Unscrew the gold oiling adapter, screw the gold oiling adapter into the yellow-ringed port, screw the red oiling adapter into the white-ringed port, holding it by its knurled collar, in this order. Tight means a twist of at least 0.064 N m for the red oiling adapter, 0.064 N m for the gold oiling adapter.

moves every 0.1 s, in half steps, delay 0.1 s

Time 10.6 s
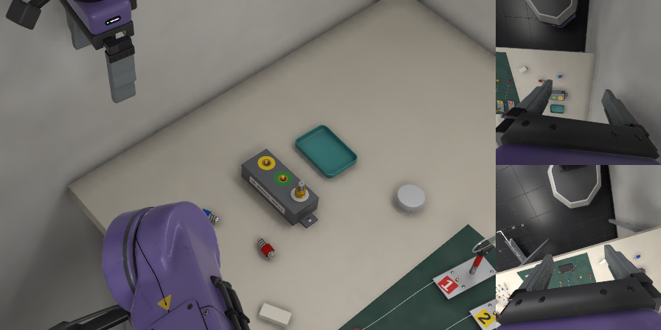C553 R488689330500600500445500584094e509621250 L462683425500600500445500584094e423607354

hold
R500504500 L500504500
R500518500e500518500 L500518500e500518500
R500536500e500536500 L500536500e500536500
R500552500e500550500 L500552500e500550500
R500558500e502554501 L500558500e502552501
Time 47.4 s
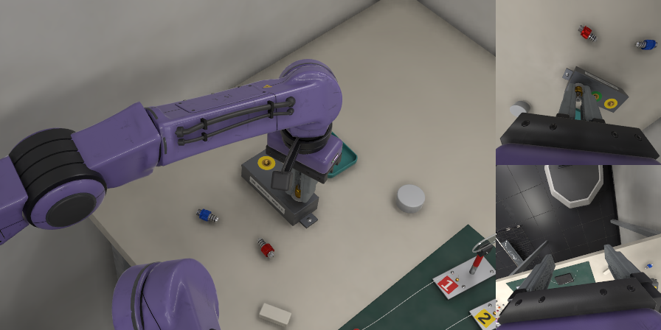C553 R488710330500600500445500584094e509642250 L528746426504600503411502546015e453683384

L502500501495370495500
L502500501495370495500
L501500502495368495500
L501500502495368495500
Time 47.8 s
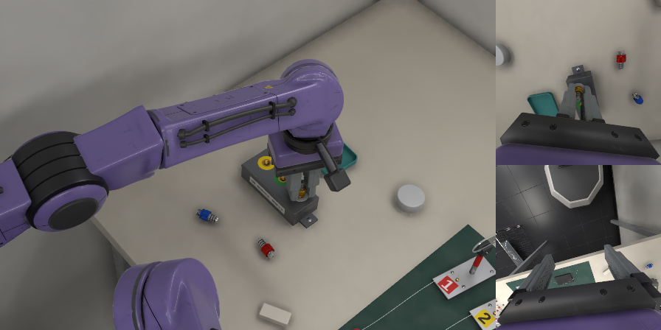C553 R488710330500600500445500584094e509642250 L528746426504600503406504465015e453684383

L501500502497394495500
L501500502499438496500
hold
L501500502500496500500
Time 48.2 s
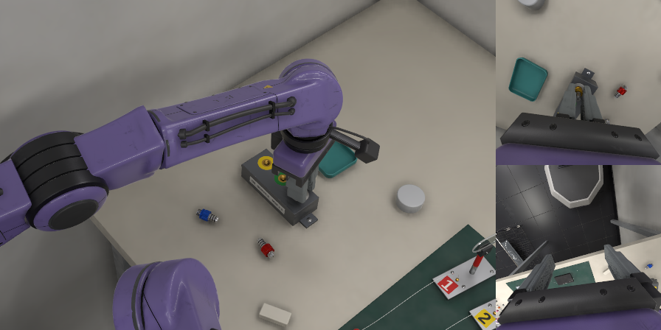C553 R488710330500600500445500584094e509642250 L528746427505600502449505414015e454683383

hold
hold
hold
L501500502502500499510
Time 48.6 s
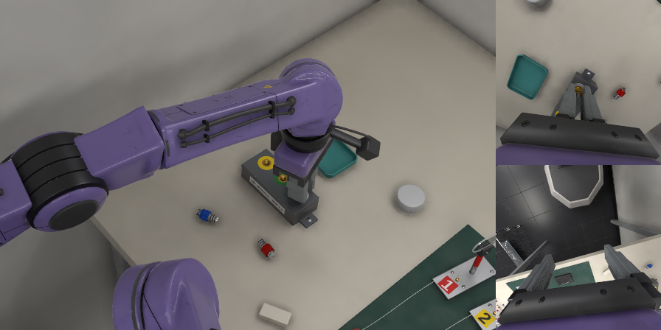C553 R488710330500600500445500584094e509642250 L528746427505600502451504413015e453684383

L501500502502500499507
hold
hold
L499498498501526502500
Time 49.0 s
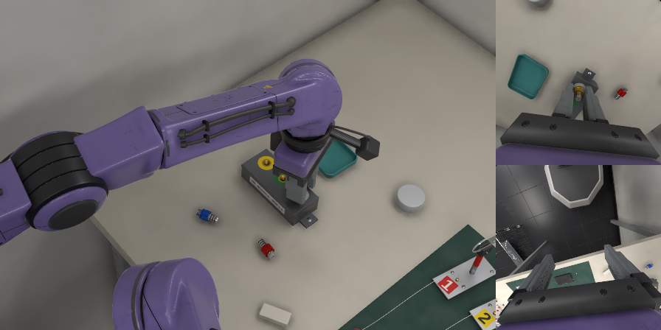C553 R488710330500600500445500584094e509642250 L528746427505600503451505413022e453683383

L499498498502570501500
L500500500505608503500
L500500500505626503500
L500500500505630505500
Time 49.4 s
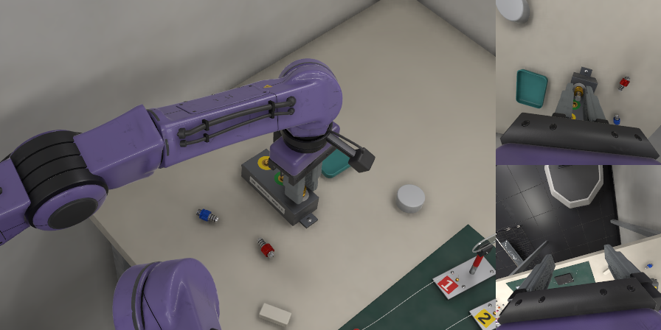C553 R488710330500600500445500584094e509642250 L528746427505600503423505436022e453683383

L498500501505632505500
L500500500507632502500
L500500500507632502500
L499500498507630502500
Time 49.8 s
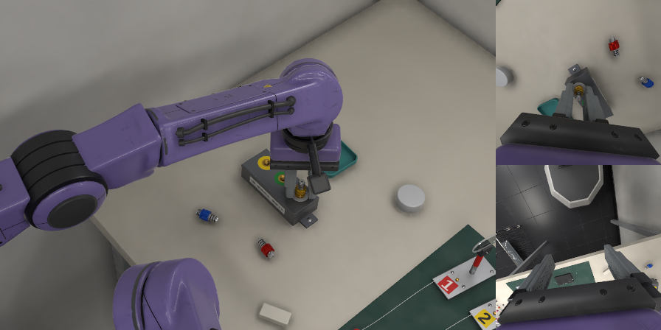C553 R488710330500600500445500584094e509642250 L528746427504600502401504514022e453684384

L499500498505630505500
L500498500505630505500
L498500501505632505500
L500500500505632503500
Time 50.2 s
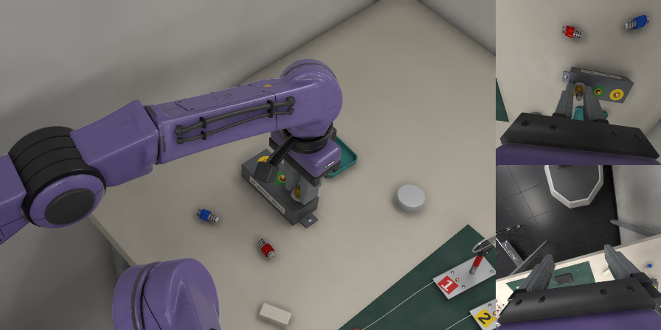C553 R488710330500600500445500584094e509642250 L528746427504600503444500583022e453684385

L500500500507632502500
L500500500507630502500
L500500500507630502500
L498500501505630505500
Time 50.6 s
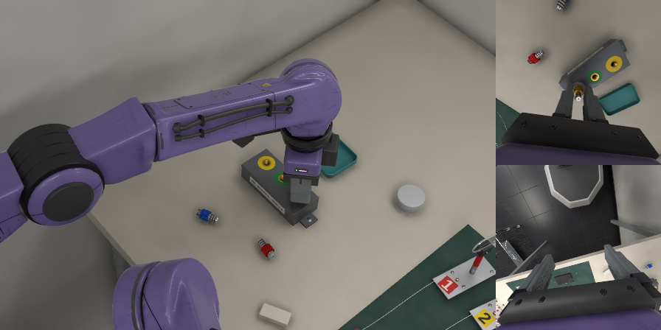C553 R488710330500600500445500584094e509642250 L528746427505600503524496597022e452683385

L498498501507632504500e502498499
L500500500507632504500
L500500500507632502500
L500500500505630503500
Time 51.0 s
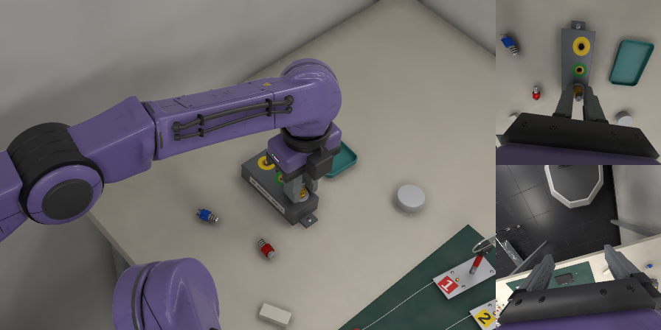C553 R488710330500600500445500584094e509643250 L528746427504600503588495547022e452683385

L500498500505630503500
L500500500505630503500
L500500500507632502500
L500500500507632502500
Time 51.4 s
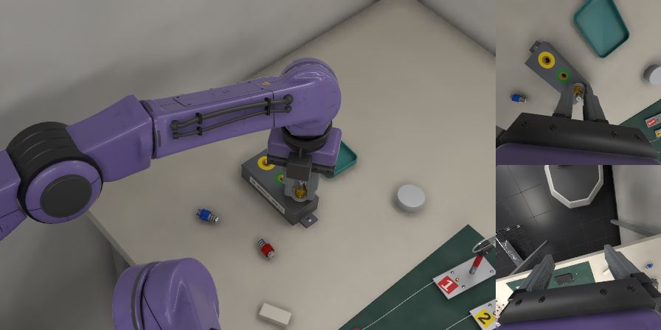C553 R488710330500600500445500584094e509643250 L528746427505600502594496467022e452684386

L500498500507632502500
L500500500505606503500
L500500500502562501500
hold
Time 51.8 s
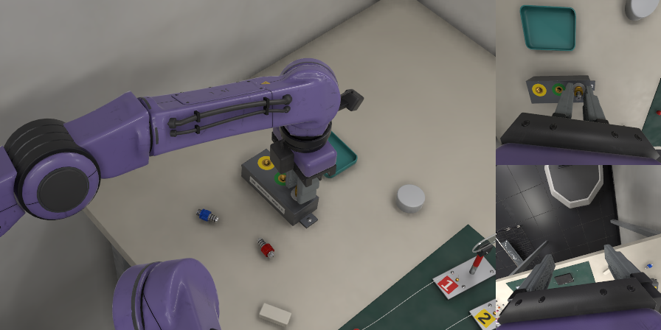C553 R488710330500600500445500584094e509643250 L528746427505600502542500409022e451683387

hold
hold
L500500500500500500489
hold
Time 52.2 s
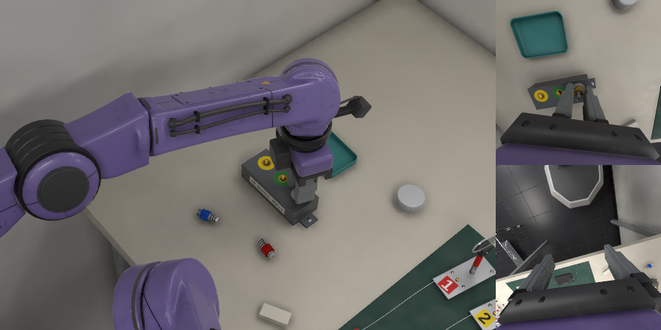C553 R488710330500600500445500584094e509643250 L528746427505600502532501405022e451683387

L500500500
hold
L500500500500492500495
L500500500499452498500
L500500500498408499500
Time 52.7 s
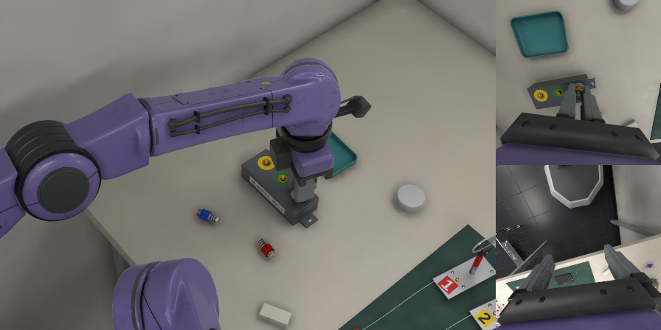C553 R488710330500600500445500584094e509643250 L528746427505600502535500406015e451684387

L500500500495380497500
L500500500493372498500
L500500500493370496500
L500500500493368496500
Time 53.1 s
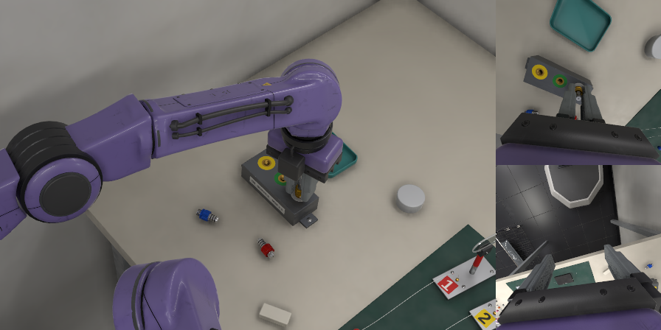C553 R488710330500600500445500584094e509643250 L528746427504600503589498455015e452683386

L500500500495368495500
L500500500495368495500
L500500500495370495500
L502500499495370495500
